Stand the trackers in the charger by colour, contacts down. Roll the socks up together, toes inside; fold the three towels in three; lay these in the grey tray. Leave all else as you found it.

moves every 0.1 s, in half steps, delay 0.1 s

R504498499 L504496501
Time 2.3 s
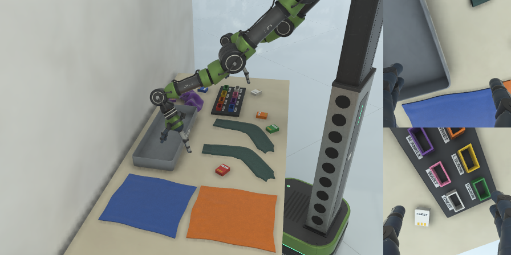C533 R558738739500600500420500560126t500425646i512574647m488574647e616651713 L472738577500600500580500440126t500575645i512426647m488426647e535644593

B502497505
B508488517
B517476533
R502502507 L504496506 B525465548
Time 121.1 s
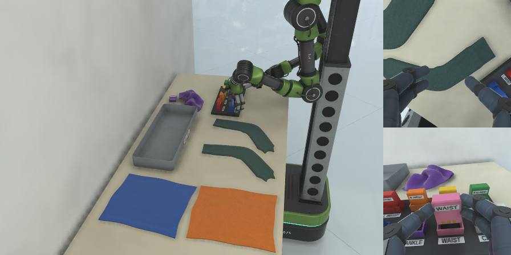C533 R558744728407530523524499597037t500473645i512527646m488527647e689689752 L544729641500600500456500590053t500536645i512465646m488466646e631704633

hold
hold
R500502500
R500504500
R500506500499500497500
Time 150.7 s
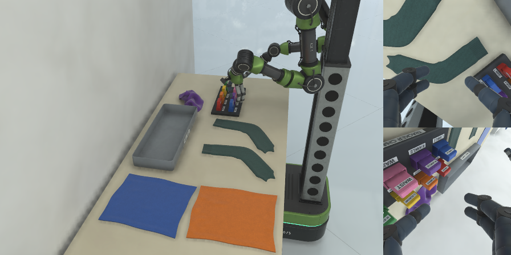C533 R564729727422535448513428432052t500465645i512534647m488534647e691675726 L544716641500600500456500590053t500536645i512465646m488466646e631692633

R496494518540474492500
R496492518540474492500
R496494518540474492500
R496494518539474489500
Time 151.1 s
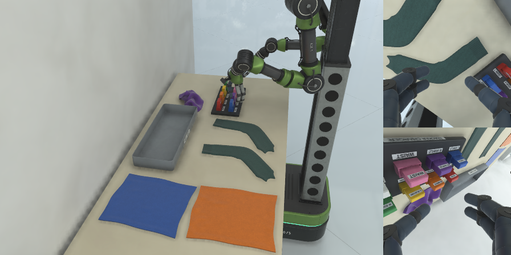C533 R564728730432550447521445420052t500465645i512534647m488534647e689677725 L544716641500600500456500590053t500536645i512465646m488466646e631692633

R496494518539472489500
R496494518539472489500
R498496518539472489500
R496496518540472488500
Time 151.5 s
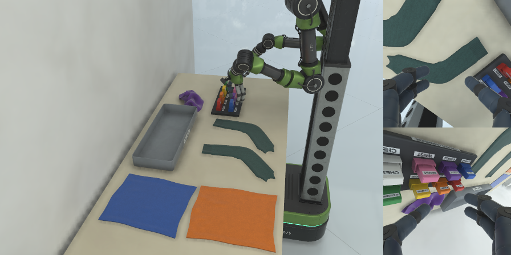C533 R563727733443566450532462413052t500465645i512534647m488534647e685680727 L544716641500600500456500590053t500536645i512465646m488466646e631692633

R496496518538472487500
R496496520538472487500
R498498520538474485500
R497498522538474485500
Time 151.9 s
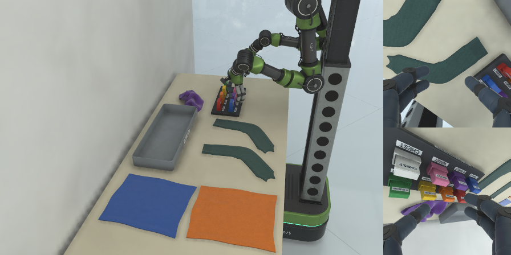C533 R563727737456580458544478413052t500465645i512534647m488534647e681683731 L544716641500600500456500590053t500536645i512465646m488466646e631692633

R497500522537474483500
R496500524537474483500
R498502525536474480500
R498504527536476478500
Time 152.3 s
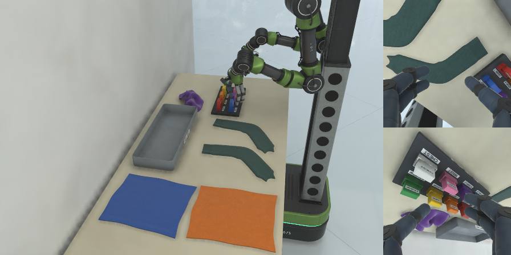C533 R563728741470591471555492417052t500465645i512534647m488534647e675686735 L544716641500600500456500590053t500536645i512465646m488466646e631692633

R499506529537476476500
R500510534535478476500
R500512538534482473500
R502516539529488476500
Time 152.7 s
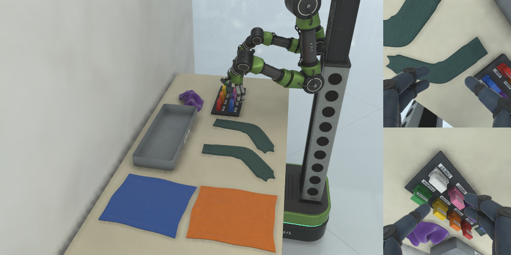C533 R563729746485598487565500424052t500465645i512534647m488534647e669689737 L544716641500600500456500590053t500536645i512465646m488466646e631692633

R503518537522494478500
R502518532514498483500
R504516527508502488500
R505512518504502493500
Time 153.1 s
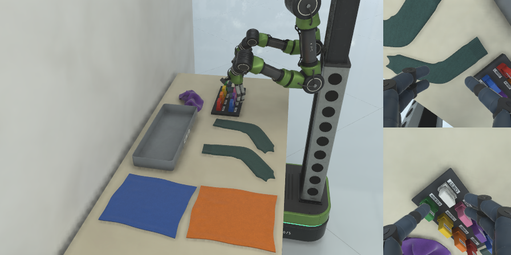C533 R563732752498600499568501427052t500465645i512534647m488534647e662691738 L544716641500600500456500590053t500536645i512465646m488466646e631692633

R505508512503502497500
R504504508503502499500
hold
hold
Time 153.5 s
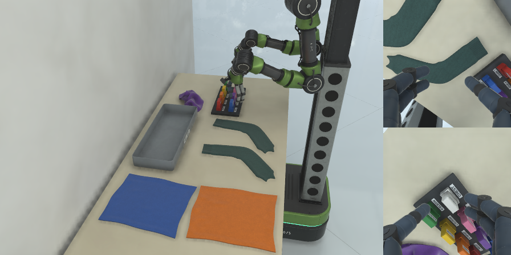C533 R564734754500600500567500426052t500465645i512534647m488534647e661691737 L544716641500600500456500590053t500536645i512465646m488466646e631692633

hold
hold
B499504503
B497513509
B494525517
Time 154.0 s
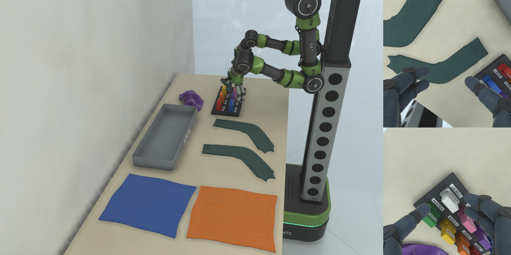C533 R563734753500600500568500426052t500465645i512534647m488534647e661691737 L544716640500600500455500589053t500536645i512465646m488466646e631692633

B491536524
B488545530
B485552535
L503500497 B484557539
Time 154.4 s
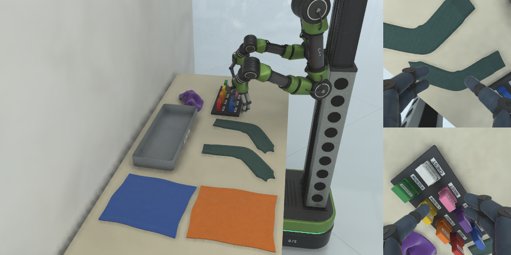C533 R558734729500600500573500432052t500465645i512534647m488534647e657691723 L548716615500600500448500586053t500536645i512465646m488466646e635692617

B483561542
B483562543
B482562542
B483559540
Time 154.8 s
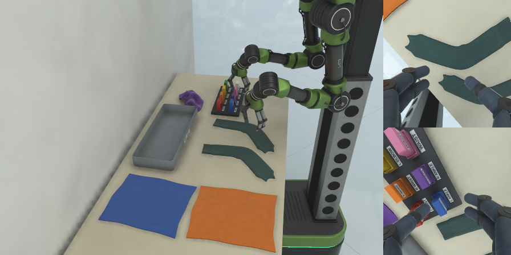C533 R555734690500600501581500442052t500465645i512534647m488534647e653691697 L559716575500600500438500578053t500536645i512465646m488466646e645692590

B485554537
B487548533
B489540528
B492530521
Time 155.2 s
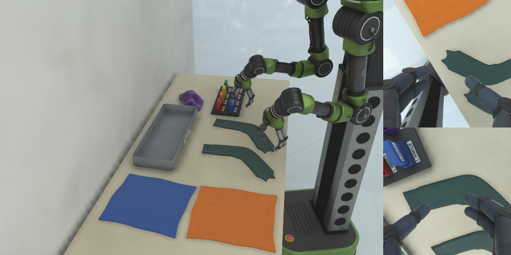C533 R556733656500600501587501451052t500465645i512534647m488534647e653691674 L572716542500600501430499571053t500536645i512465646m488466646e656692566

B496519513
B498508506
hold
hold
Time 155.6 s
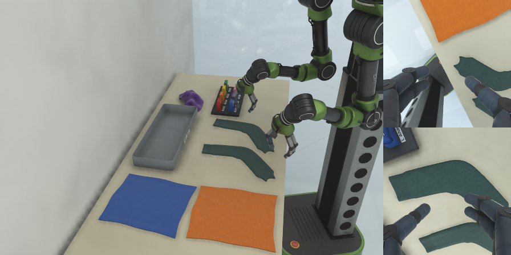C533 R557733646500600501589501454052t500465645i512534647m488534647e653691664 L577716533500600501427499569053t500536645i512465646m488466646e662692557

hold
R501498496
hold
hold
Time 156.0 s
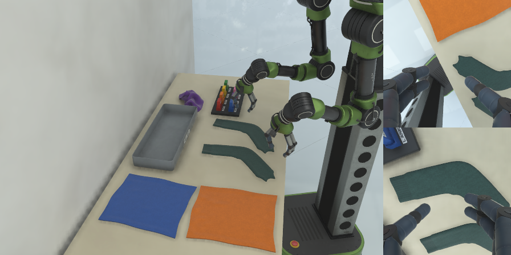C533 R556734648500600500589500454052t500465645i512534647m488534647e653691665 L577716534500600500427500569053t500536645i512465646m488466646e662692557

hold
hold
R499500504t500503500i500496500m500496500 L502500507t500497500i500503500m500503500
R496500505i500497500m500497500 L502502513i500502500m500502500
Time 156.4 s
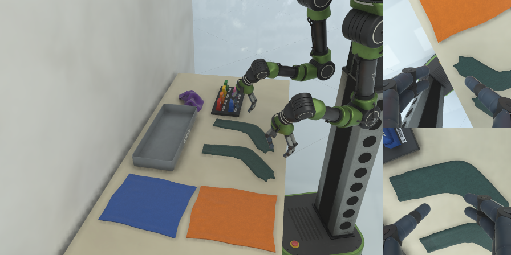C533 R556734647500600501589500454052t500466645i512534647m488534647e653691665 L577716534500600500427500569053t500536645i512465646m488466646e662692557

R489502507t500508499i500493499m500493499 L502506528t500492499i500506499m500506499
R484504510t500502499i500498499m500497499 L500512544t500498500i500501500m500501500
R476508515t500500501i500499500m500499500 L501518568500502500500t500492498i500506499m500506499
R469510519t500498501 L501524589500506500500t500500501i500499501m500499501
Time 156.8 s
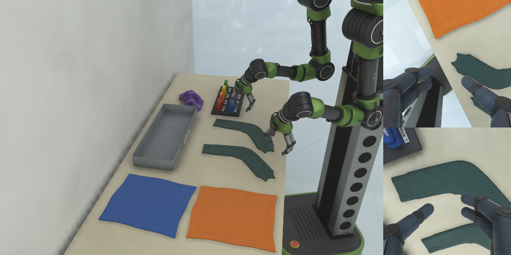C533 R555734648500600500589500454041t500471645i512529646m488529646e652691664 L577717538500600500427500569044t500530645i512469646m488469646e664691557

R460514525500498500500 L502530604500510500500t500501501i500500501m500500501
R455518530m500501500 L502534612502512501500
R450524532500496500500 L503536614502516501500t500502500
R450530532500496500500 L502540616501520503500
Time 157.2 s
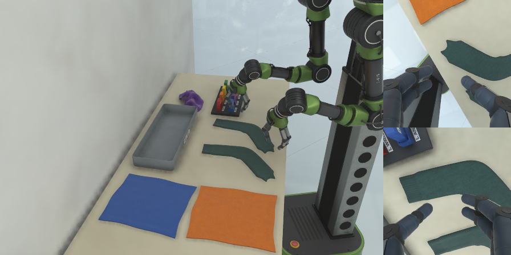C533 R548737653500600500589500455044t500469646i512530647m488530647e648693661 L577722556501600500431501573044t500530646i512469647m488470647e671690551

R448534532499496502500 L503542614501526503500
R450538530499494502500 L505546615502530501500
R458540526 L506548613502534501500
R464540522500494500500 L506552611502538501500
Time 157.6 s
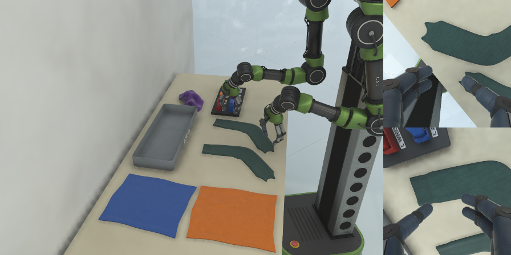C533 R539743658500600500590500457044t500469646i512530647m488530647e641694658 L577730574500600499442501582045t500531645i512470647m488470647e670690542

R471542518 L506554605502540501500
R476540515500496500500 L507556597502542501500
R481538513499496502500 L509558589502544501500
R486536510 L509562583502542501500
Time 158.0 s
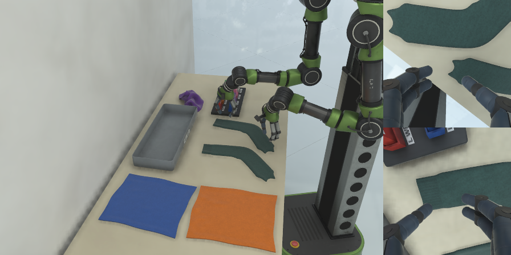C533 R534750661501600500591499460044t500469646i512530647m488530647e636694657 L578739591500600499462501593045t500531645i512470647m488470647e663692538

R489532507 L508562574502538501500
R494530504 L509564564503532499500
R497528503 L507560549503522499500
R497526503 L507556536
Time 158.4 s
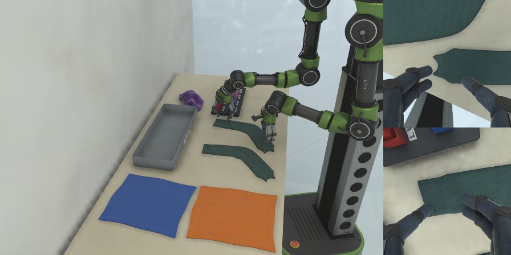C533 R532755662500600499592500461044t500469646i512530647m488530647e634694657 L579749603500600499482501598045t500531645i512470647m488470647e655693539

R499524502 L505548525502506501500
R500520500 L505544516
R500518500 L505536510
R500514500 L503530505
